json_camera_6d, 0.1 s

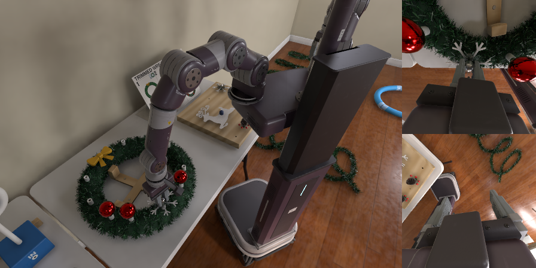R 636 -427 1286, 0 72 70, 92 -28 29, 94. L -142 237 861, 0 72 69, 70 -50 52, 20. Base. Camera 1652, 0 -72 -70
{"right": {"position": [0.636, -0.427, 1.286], "rotation": [-0.400, -0.639, 0.657, 0.916, -0.276, 0.290], "gripper": 0.094}, "left": {"position": [-0.142, 0.237, 0.861], "rotation": [-0.715, -0.487, 0.502, 0.699, -0.495, 0.516], "gripper": 0.020}, "base": [0.000, 0.000, 0.000]}

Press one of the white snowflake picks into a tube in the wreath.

{"right": {"position": [0.636, -0.427, 1.285], "rotation": [-0.400, -0.639, 0.657, 0.916, -0.276, 0.290], "gripper": 0.094}, "left": {"position": [-0.142, 0.233, 0.857], "rotation": [-0.715, -0.486, 0.502, 0.699, -0.500, 0.512], "gripper": 0.000}, "base": [0.000, 0.000, -0.001]}
